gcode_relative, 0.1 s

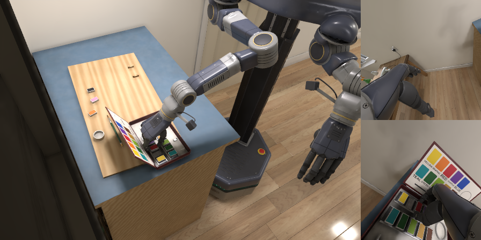R 612 -177 34, 0 0 -100, 88 -48 0, 14, tips 16 28 124, 15 68 125, 6 45 62, -10 43 56, -22 42 51. L 537 282 246, 0 0 -100, -100 0 0, 96, tips 15 12 123, 21 -106 124, 4 -106 125, -13 -107 122, -28 -104 102. Base. Camera 1093 145 877, -58 -28 -76, -51 86 8

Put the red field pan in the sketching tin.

T1 G91 G1 X0.2 Y0.2 Z0.4 A0.0 B0.0 C0.0 S0.0
T1 M100 (thumb) -0.1 -3.5 1.1
T1 M100 (index) 0.0 3.1 1.6
